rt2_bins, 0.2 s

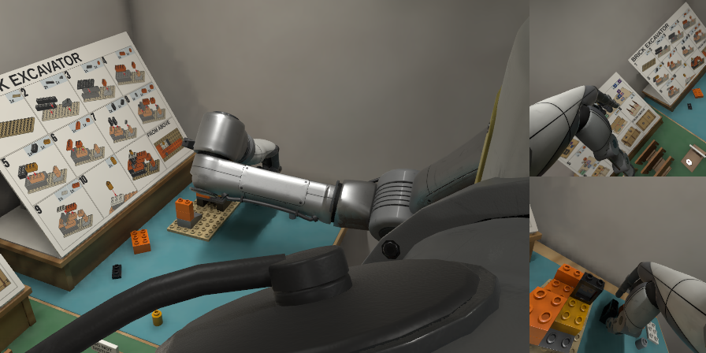R 668 -405 45, 2 -21 -98, 12 -97 21, 27, tips 14 21 134, 16 80 136, 7 47 80, -11 43 71. L 607 185 370, 0 0 -100, -100 0 0, 104, tips 9 10 133, 25 -112 135, 6 -113 135, -11 -113 131. Base. Camera 87 282 581, 55 -67 -50, -77 -63 0

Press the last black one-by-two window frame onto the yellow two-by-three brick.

0 128 128 125 128 128 128 202 128 129 128 128 126 128 128 128 128 128 128 128 128 128 128 128 128 128 0 128 128 128 128 128 128 128 128 128 128 128 128 128 128 128
